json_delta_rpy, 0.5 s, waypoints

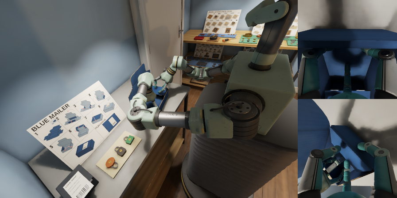R 531 -99 79, 49 33 -81, -83 -11 -55, 50, tips 0 -27 147, 35 18 147, -29 15 147. L 518 47 18, 0 -2 -100, 76 64 -2, 74, tips 0 45 147, 39 -23 146, -39 -22 147. Base. Camera 94 581 677, 48 -59 -65, -84 -53 -13

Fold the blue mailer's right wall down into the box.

{"right": {"position": {"x": -3.6, "y": -4.6, "z": -24.8}, "rotation": {"roll": -8.2, "pitch": -5.2, "yaw": -5.7}, "grip": 0.25, "thumb": {"thumb_x": 0.0, "thumb_y": 9.8, "thumb_z": -1.7}, "index": {"index_x": -8.2, "index_y": -2.7, "index_z": -1.5}, "middle": {"middle_x": 14.5, "middle_y": -6.9, "middle_z": -3.0}}, "left": {"position": {"x": -1.3, "y": 0.0, "z": -15.6}, "rotation": {"roll": -1.1, "pitch": -0.3, "yaw": 0.0}, "grip": 0.57, "thumb": {"thumb_x": 0.0, "thumb_y": 4.9, "thumb_z": 0.8}, "index": {"index_x": 1.1, "index_y": -6.8, "index_z": 2.1}, "middle": {"middle_x": 0.3, "middle_y": 0.1, "middle_z": 0.1}}, "base": {"forward": 0.2, "left": 0.0, "turn_left": 0.0}}
